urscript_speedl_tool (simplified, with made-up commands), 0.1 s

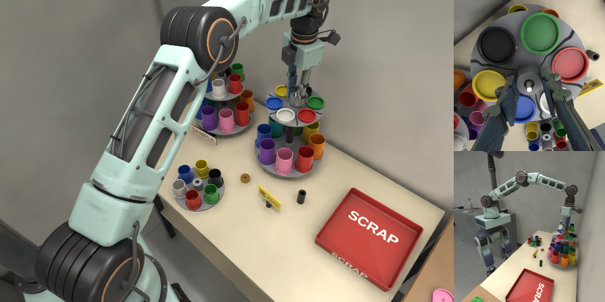R 160 625 698, 0 100 0, 45 0 -89, 31. Base. Camera 905, -5 78 62, 100 6 0

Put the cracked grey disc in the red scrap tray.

speedl(in_tool([-0.002, -0.001, -0.147, 0.00, 0.00, 0.00]), a=5)
rq_move(222)
set_base([0.000, 0.000, 0.00])
